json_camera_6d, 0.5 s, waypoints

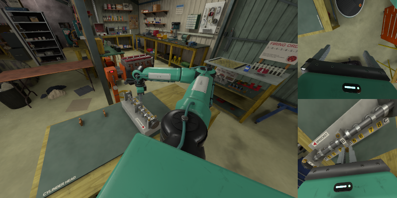R -63 -1 754, 0 78 62, -17 -61 77, 11. L -419 208 -119, 0 79 62, 17 61 -78, 110. Base. Head -66 38. Camera 664, 0 -78 -62
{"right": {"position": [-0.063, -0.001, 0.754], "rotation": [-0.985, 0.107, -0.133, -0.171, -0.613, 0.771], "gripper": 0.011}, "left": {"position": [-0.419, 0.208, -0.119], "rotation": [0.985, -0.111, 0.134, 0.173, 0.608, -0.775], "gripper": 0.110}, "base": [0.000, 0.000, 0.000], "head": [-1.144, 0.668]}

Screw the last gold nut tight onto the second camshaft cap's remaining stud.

{"right": {"position": [-0.062, 0.001, 0.757], "rotation": [-0.986, 0.106, -0.132, -0.169, -0.614, 0.771], "gripper": 0.000}, "left": {"position": [-0.419, 0.208, -0.119], "rotation": [0.985, -0.110, 0.134, 0.173, 0.607, -0.775], "gripper": 0.110}, "base": [0.000, 0.000, 0.000], "head": [-1.142, 0.668]}
